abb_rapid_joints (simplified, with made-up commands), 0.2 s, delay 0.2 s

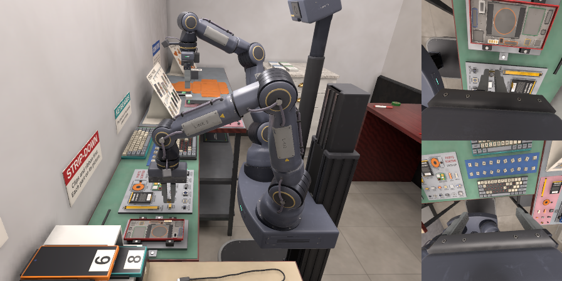R joints -12 11 16 62 -23 114 20, 395 -206 325, 0 0 -100, 0 -100 0, 110. L joints -31 21 -28 100 -12 63 99, 440 208 58, 0 1 -100, 100 -1 0, 12. Torso joints 372. Base. Camera 355 907 604, -5 -90 -44, -100 4 3
T_ROB_R: MoveAbsJ [-12.0,11.5,15.9,62.4,-22.9,114.5,19.8], v10, fine, tool0;
T_ROB_R: g_MoveTo 110.0;
T_ROB_L: MoveAbsJ [-30.6,20.6,-27.9,100.1,-12.1,63.2,99.3], v10, fine, tool0;
T_ROB_L: g_MoveTo 12.1;
Set_torso [372.4];
Set_base [0.0,0.0,0.0];

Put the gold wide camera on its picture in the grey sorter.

T_ROB_L: MoveAbsJ [-37.6,17.6,-26.5,109.5,-13.9,59.7,109.0], v200, fine, tool0;
T_ROB_L: g_MoveTo 8.4;
Set_base [-0.1,0.1,0.0];
